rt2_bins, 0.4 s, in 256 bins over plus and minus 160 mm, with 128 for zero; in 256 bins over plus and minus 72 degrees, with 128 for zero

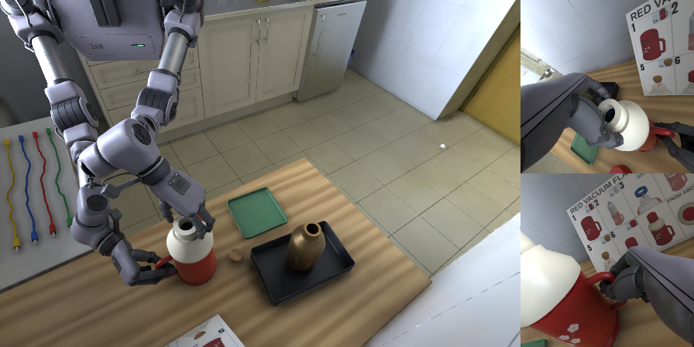R 712 116 87, 3 91 -42, 100 -4 -1, 0, tips 16 46 123, 21 53 126, 5 43 123, -12 43 56, -28 41 51. L 680 177 225, 0 -1 -100, -53 -85 1, 69, tips 15 -4 124, 24 -88 126, 5 -89 125, -11 -40 66, -27 -38 59. Base. Camera 1031 241 776, -65 18 -74, 19 98 7

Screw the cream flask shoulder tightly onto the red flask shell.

0 128 128 128 128 128 128 255 128 127 128 128 128 128 128 128 128 128 128 128 128 128 128 128 128 128 128 128 176 119 128 119 128 127 136 128 128 137 128 128 128 128 128 128 128 128 128 128
